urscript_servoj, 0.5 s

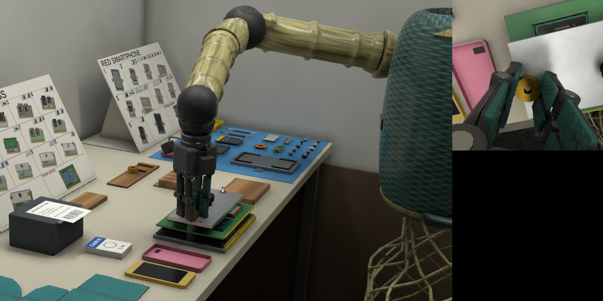R joints 99 -9 77 83 101 77 -48, 608 362 885, -1 0 -100, -67 -74 1, 25. Torso joints 596. Base. Camera 373 1862 1494, 11 -95 -30, -99 -13 7
servoj([1.7334, -0.1539, 1.3445, 1.4570, 1.7709, 1.3451, -0.8385])
rq_move(198)
set_torso([0.596])
set_base([0.000, 0.000, 0.0000])

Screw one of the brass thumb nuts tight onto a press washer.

servoj([1.7329, -0.1539, 1.3443, 1.4562, 1.7707, 1.3457, -0.8401])
rq_move(163)
set_base([0.000, 0.000, -0.0001])
